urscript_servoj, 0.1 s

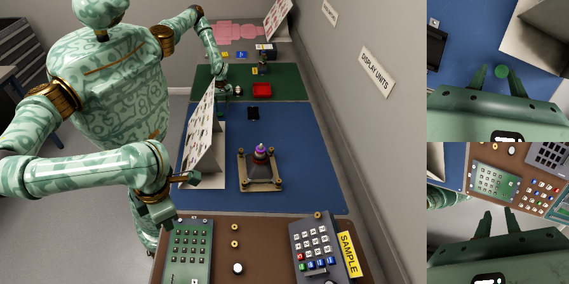R joints 108 47 -97 84 -120 117 116, 517 -299 312, 0 0 -100, 88 -47 0, 30. L joints 82 105 -124 129 78 -46 -8, 220 405 49, 17 -20 -96, -74 -67 1, 46. Torso joints 417. Base. Camera 787 -448 848, -42 56 -71, 83 56 -5
servoj([1.8885, 0.8177, -1.6847, 1.4723, -2.0904, 2.0382, 2.0320]) # right
rq_move(186) # right
servoj([1.4285, 1.8382, -2.1684, 2.2559, 1.3672, -0.7962, -0.1389]) # left
rq_move(148) # left
set_torso([0.417])
set_base([0.000, 0.000, 0.0000])

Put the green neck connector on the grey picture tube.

servoj([1.8847, 0.8181, -1.6843, 1.4731, -2.0907, 2.0348, 2.0341]) # right
servoj([1.3835, 1.8233, -2.1842, 2.2648, 1.2916, -0.7459, -0.1025]) # left
set_torso([0.418])
set_base([0.000, 0.000, 0.0005])
